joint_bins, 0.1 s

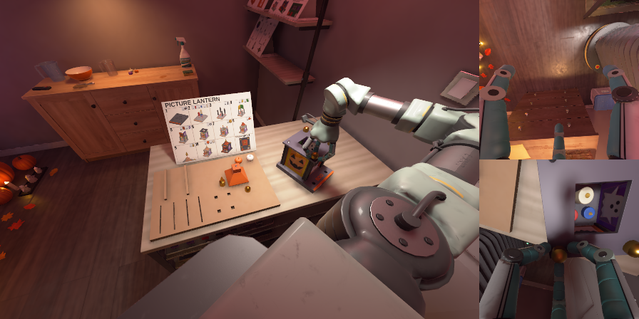R joints 94 104 -97 109 -126 107 -86, 262 -586 180, 0 0 -100, -55 -84 0, 31, tips 0 -23 147, 21 12 147, -21 12 146. L joints 50 95 -38 116 -124 124 -110, 308 502 277, 0 0 -100, 0 -100 0, 142, tips 0 82 147, 71 -41 147, -71 -41 147. Torso joints 411. Base. Head -40 46. Camera 84 -52 647, 53 -45 -72, -65 -76 0

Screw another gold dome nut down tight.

122 128 132 129 130 125 88 56 128 128 128 128 128 128 128 128 128 128 128 128 128 128 128 128 255 128 128 128 128 128 128 128 128 128 128 128 128 128 128 128
